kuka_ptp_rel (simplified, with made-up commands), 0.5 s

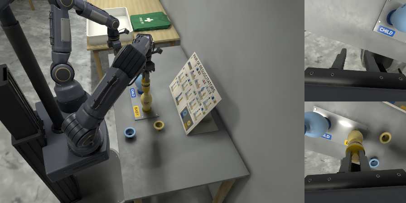R joints -19 46 26 84 -36 71 47, 452 44 986, 0 0 -100, 17 -99 0, 18. L joints 0 18 -25 105 -14 51 -16, 402 379 942, 0 0 -100, 0 -100 0, 42. Torso joints 508. Base. Camera 94 -796 1749, 30 63 -72, 90 -44 -1

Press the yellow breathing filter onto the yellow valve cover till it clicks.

R: PTP_REL {A1 0.13, A2 0.25, A3 -0.05, A4 0.01, A5 0.04, A6 -0.23, A7 -0.12}
R: GRIP(31.8)
